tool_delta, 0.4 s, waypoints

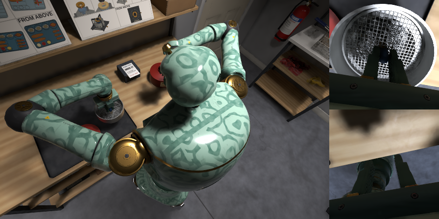R 102 686 582, 1 100 0, 81 0 59, 36. L -206 785 444, 0 100 0, 81 0 59, 17. Base. Camera 900, 10 86 50, 99 -11 0

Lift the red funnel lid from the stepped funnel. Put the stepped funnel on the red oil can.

R500495501 L500500496500500500515 B500500500
